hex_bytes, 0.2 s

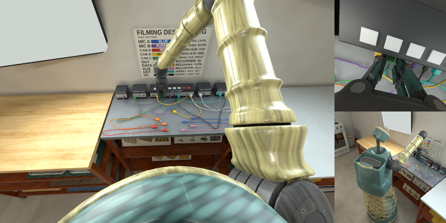R -40 651 722, -1 100 2, 100 0 5, 23. Base. Head -24 49. Camera 702, 0 75 66, 100 0 0

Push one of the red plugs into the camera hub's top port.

7737E37688007FE8A8CB6800800800800800
